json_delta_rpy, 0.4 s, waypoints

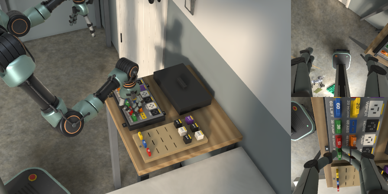R 477 -385 60, 6 -3 -100, 91 -42 7, 11, tips 0 -14 144, 12 14 146, -12 15 147. L 617 70 196, 0 0 -100, 0 -100 0, 126, tips 0 75 145, 12 -74 147, -12 -74 147. Base. Camera -318 -1155 1243, 53 46 -71, 66 -75 1

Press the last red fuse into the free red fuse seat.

{"right": {"position": {"x": -78.1, "y": -143.9, "z": 0.0}, "rotation": {"roll": 0.5, "pitch": 0.5, "yaw": -1.3}, "grip": 0.12, "thumb": {"thumb_x": 0.0, "thumb_y": -3.0, "thumb_z": 1.0}, "index": {"index_x": 0.0, "index_y": 1.8, "index_z": 1.0}, "middle": {"middle_x": 0.0, "middle_y": 1.1, "middle_z": 0.0}}, "left": {"position": {"x": -0.3, "y": -0.9, "z": 0.0}, "rotation": {"roll": 0.0, "pitch": -0.1, "yaw": 0.0}}, "base": {"forward": 0.1, "left": 0.1, "turn_left": 0.0}}
